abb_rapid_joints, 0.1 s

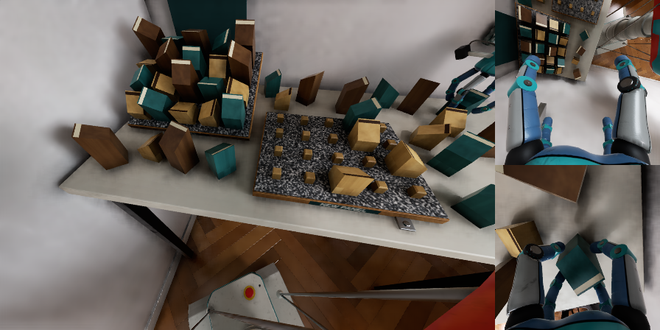R joints 39 90 -82 57 -58 55 -115, 306 -740 45, 0 0 -100, -15 -99 0, 53, tips 0 -33 123, 33 0 123, 0 33 123, -33 0 123. L joints 129 26 -84 54 -53 106 -95, 448 14 515, 0 0 -100, -89 -45 0, 126, tips 0 73 123, 73 0 123, 0 -73 123, -73 0 123. Torso joints 494. Base. Head -23 50. Camera 147 -30 283, 59 -25 -77, -39 -92 0
T_ROB_R: MoveAbsJ [38.7,89.6,-82.1,57.1,-57.6,54.8,-115.4], vmax, fine, tool0;
T_ROB_R: g_MoveTo 52.8;
T_ROB_R: Set_thumb [0.0,-33.3,123.3];
T_ROB_R: Set_index [33.0,0.0,122.7];
T_ROB_R: Set_middle [0.0,32.9,122.7];
T_ROB_R: Set_ring [-32.8,0.0,122.7];
T_ROB_L: MoveAbsJ [128.7,26.2,-84.3,53.6,-53.1,105.6,-95.1], vmax, fine, tool0;
T_ROB_L: g_MoveTo 126.1;
T_ROB_L: Set_thumb [0.0,72.7,123.1];
T_ROB_L: Set_index [72.8,0.0,123.1];
T_ROB_L: Set_middle [0.0,-72.8,123.1];
T_ROB_L: Set_ring [-72.8,0.0,123.1];
Set_torso [493.6];
Set_base [0.0,0.0,0.0];
Set_head [-22.8,49.9];

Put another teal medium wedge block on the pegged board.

T_ROB_R: MoveAbsJ [38.7,89.6,-82.1,57.2,-57.7,54.8,-115.3], vmax, fine, tool0;
T_ROB_R: g_MoveTo 51.7;
T_ROB_R: Set_thumb [0.0,-30.8,123.4];
T_ROB_R: Set_index [31.1,0.0,123.2];
T_ROB_R: Set_middle [0.0,31.0,123.2];
T_ROB_R: Set_ring [-30.8,0.0,123.2];
Set_head [-22.7,49.8];
